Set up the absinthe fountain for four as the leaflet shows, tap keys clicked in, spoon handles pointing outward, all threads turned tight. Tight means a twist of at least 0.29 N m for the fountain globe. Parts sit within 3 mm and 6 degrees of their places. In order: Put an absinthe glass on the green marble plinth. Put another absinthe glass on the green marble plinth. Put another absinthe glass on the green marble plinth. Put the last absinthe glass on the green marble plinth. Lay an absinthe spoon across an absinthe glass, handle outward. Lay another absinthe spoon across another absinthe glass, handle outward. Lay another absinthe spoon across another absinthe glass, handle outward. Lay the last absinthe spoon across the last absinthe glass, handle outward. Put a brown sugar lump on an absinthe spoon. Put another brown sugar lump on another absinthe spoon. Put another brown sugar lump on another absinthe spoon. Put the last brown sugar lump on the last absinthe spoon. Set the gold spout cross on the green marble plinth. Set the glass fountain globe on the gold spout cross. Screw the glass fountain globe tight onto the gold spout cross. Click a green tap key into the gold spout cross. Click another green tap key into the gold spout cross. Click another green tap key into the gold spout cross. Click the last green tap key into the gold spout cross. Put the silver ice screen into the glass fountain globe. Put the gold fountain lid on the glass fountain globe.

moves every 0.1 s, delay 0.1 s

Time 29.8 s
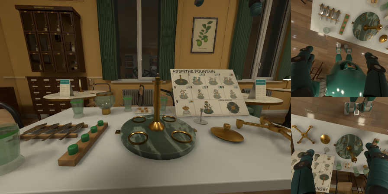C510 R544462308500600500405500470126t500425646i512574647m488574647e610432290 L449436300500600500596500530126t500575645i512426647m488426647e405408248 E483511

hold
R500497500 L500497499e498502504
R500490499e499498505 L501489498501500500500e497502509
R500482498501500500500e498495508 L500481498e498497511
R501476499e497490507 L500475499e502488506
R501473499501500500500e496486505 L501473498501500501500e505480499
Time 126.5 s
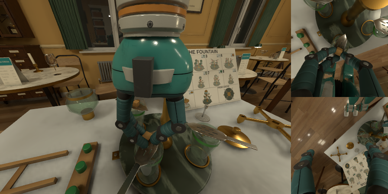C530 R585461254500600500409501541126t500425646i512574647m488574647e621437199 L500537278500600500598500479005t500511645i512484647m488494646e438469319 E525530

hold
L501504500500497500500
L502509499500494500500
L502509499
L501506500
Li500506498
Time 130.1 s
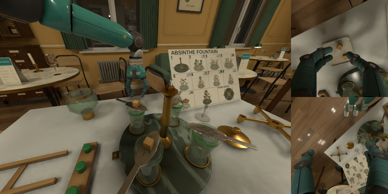C530 R585461254500600499409501541126t500425646i512574647m488574647e621437199 L488563361499600500598500481034t500526646i512474647m488475646e432481318 E525530

L500505500
hold
hold
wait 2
L500509500500501500500t500495500i500506500m500505500
L501517500
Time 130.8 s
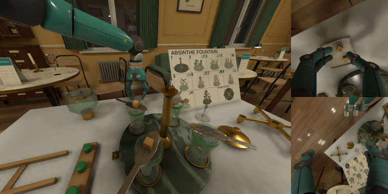C530 R585461254500600500409501541126t500425646i512574647m488574647e621438199 L488566362500600500598500481033t500525646i512475647m488476646e433483317 E525530

L501517499t500495500i500506500
L500511500t500495500i500506500m500505500
L500505500t500495500i500506500m500505500
Lt500495500i500506500
L500500500t500495500i500506500m500505500
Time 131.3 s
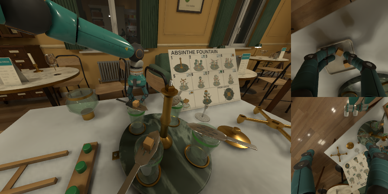C530 R585461254500600500409501541126t500425646i512574647m488574647e621437199 L488571361500600500598500481016t500517646i512484647m488483646e434486317 E525530

Lt500495500i500506500m500505500
Lt500495500i500506499m500505500
Lt500500499i500501499m500505500
Lm500505500
Lt500501499m500505500
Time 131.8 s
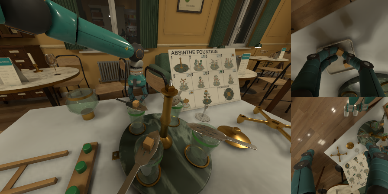C530 R585461254500600499409501541126t500425646i512574647m488574647e621438199 L488571361500600500598500481010t500516646i512487647m488490647e434486317 E525530

Lm500505500
L500498500m500502500
L501491499t500496499i500503499m500501499
L504482496i500504499m500501499
L512475487t500495499i500505499
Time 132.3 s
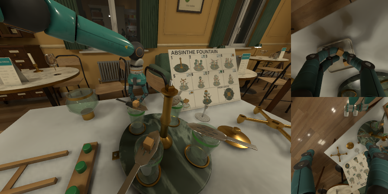C530 R585461254500600499409501541126t500425646i512574647m488574647e621437199 L489567361500600500598500481007t500515645i512487647m488494646e433484317 E525530

L521471477500501500500
L527471470m500501499
L531471467i500506498m500502500
L532472465
L532472464500501500500
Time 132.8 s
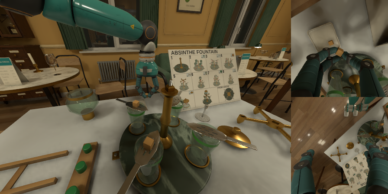C530 R585461254500600499409501541126t500425646i512574647m488574647e621438199 L504551345500600501598500480006t500514645i512487647m488495646e435476319 E525530

L532472465
L532472466e522485501
L529475468e522485500
L527479471499501500500
L522487476
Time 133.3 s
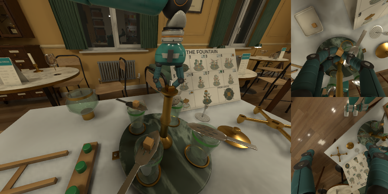C530 R585461254500600499409501541126t500425646i512574647m488574647e621437199 L520537327500600501598500479006t500514645i512487647m488496646e446468319 E525530

L517495482
L510503490
L504507497
L500506499
hold
